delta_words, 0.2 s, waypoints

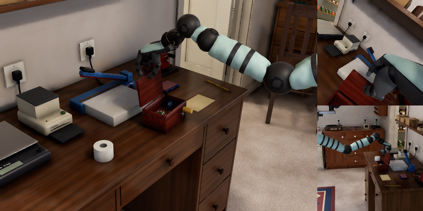R -27 541 1232, -12 99 5, -88 -13 45, 14, tips 15 26 124, 22 66 125, 5 44 74, -11 40 66, -27 38 59. Base. Camera 1486, 1 48 88, 100 -3 0

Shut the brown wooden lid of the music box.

R right 1 down 14 away 1 tipaway 0 open 1t500500500i500500500m500499500r500500500l500500500 B500500500
